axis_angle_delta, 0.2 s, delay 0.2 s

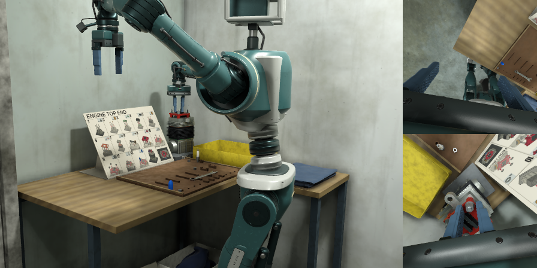R 526 -558 1069, 1 0 -100, 82 57 0, 24. L 430 231 1283, 0 0 -100, 0 -100 0, 110. Base. Camera -300 1401 1330, 33 -93 -18, -94 -34 2

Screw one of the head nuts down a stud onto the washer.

right position: -0.1 0.1 0.0; rotation: 0.00 0.00 -1.00 25.8; gripper: 0.0
left position: 0.0 0.0 0.0
base: 0.0 0.0 0.0
